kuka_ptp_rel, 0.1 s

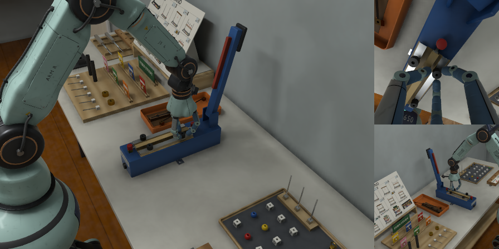R joints -5 25 108 -1 38 93, 453 37 105, 0 0 -100, 4 -100 0, 25, tips 0 -21 146, 18 10 146, -18 10 146. Torso joints 268. Base. Camera 13 -769 863, 39 68 -62, 87 -49 0

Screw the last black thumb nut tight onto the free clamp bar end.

PTP_REL {A1 0.01, A2 -0.02, A3 -0.01, A4 0.08, A5 0.00, A6 -11.86}
GRIP(24.8)
